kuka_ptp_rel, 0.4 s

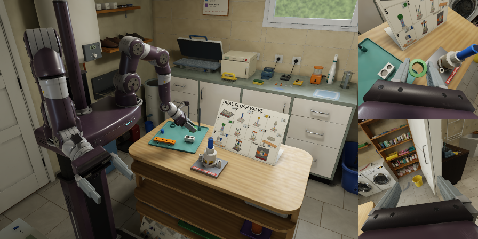R joints 31 -5 46 127 -23 -61 -169, 447 -332 1277, 94 -16 -31, -20 -98 -9, 94. L joints 72 16 87 78 144 47 -1, 259 491 1004, 58 42 -70, 58 -82 0, 44. Torso joints 925. Base. Camera 874 -706 1746, -45 77 -45, 86 50 -1

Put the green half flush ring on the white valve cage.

L: PTP_REL {A1 -14.96, A2 -6.29, A3 -3.78, A4 5.04, A5 1.33, A6 -4.23, A7 4.25}
L: GRIP(34.3)
